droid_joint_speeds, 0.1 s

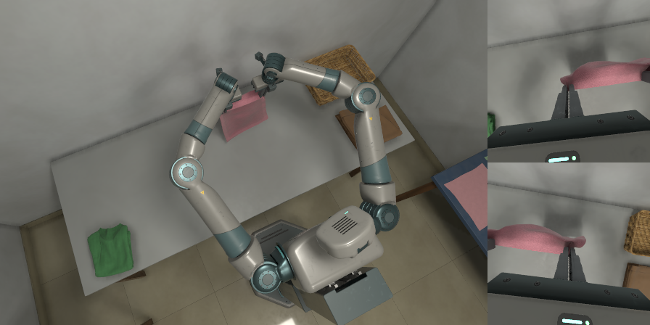R joints 115 17 -104 69 105 -85 50, 750 -92 430, 20 0 -98, 1 -100 0, 4. L joints 114 19 -101 72 103 -87 52, 743 102 430, 20 0 -98, 0 -100 0, 4. Torso joints 774. Base. Camera 149 310 1519, 29 -16 -94, -42 -91 3

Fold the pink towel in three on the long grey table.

[0.02, -0.06, 0.05, -0.19, 0.01, -0.07, -0.15, 1.00, 0.03, -0.05, 0.03, -0.15, -0.01, -0.05, -0.08, 1.00, 0.000, 0.000, 0.000, 0.00]
